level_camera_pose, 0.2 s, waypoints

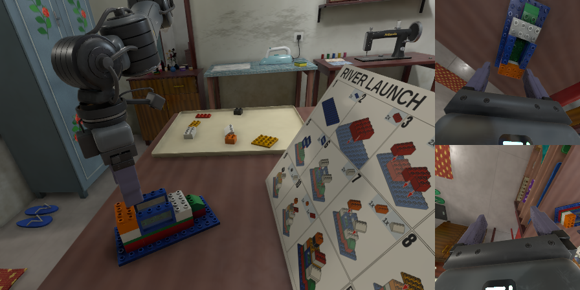R -483 139 383, 0 100 0, 94 0 35, 94. L -181 239 346, 0 100 0, 54 0 -84, 71. Base. Camera 351, -4 45 89, 100 9 0
R379535346500600500594500535094 L455560336500600500554500416071 B500500500

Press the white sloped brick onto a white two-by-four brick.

L457558343500600500566500425071
